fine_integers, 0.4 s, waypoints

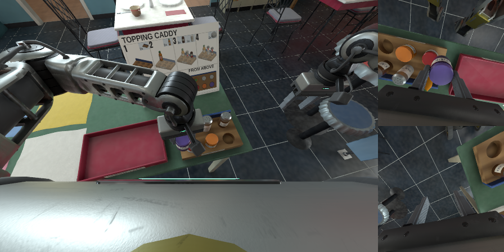R 378 -369 172, 0 0 -100, 0 100 0, 58. L 261 21 149, 0 0 -100, -23 97 0, 49. Base. Head 0 62. Camera 104 0 531, 47 0 -88, 0 -100 0
37835,-36949,17204,4,31404,-5,5768,26092,2070,14869,-3580,31204,55,4924,0,0,0,0,10814

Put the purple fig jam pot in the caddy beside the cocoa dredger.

37836,-36951,17202,3,31402,11,5768,30070,-13066,14907,-3595,31220,-64,4349,-10,5,0,1,10810
